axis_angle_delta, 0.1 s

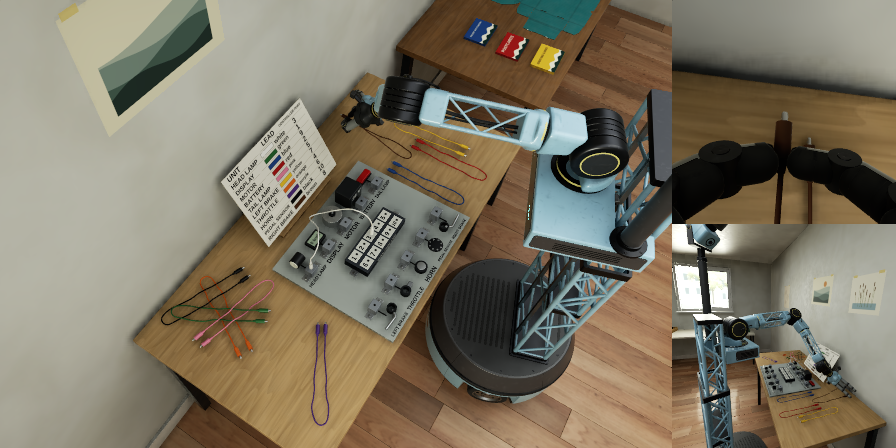R 791 -361 71, 64 -29 -71, -29 -95 13, 5, tips 0 -16 159, 30 103 173, 0 12 160, -30 105 172. Base. Camera 468 1057 1657, 13 -51 -85, -97 -26 0

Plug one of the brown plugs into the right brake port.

position: 0.0 0.0 0.8; rotation: 0.63 0.76 0.17 0.1; gripper: 0.0; thumb: 0.0 0.9 -0.5; index: 0.0 -0.4 0.2; middle: 0.0 -1.4 -0.8; ring: 0.0 -0.5 0.3
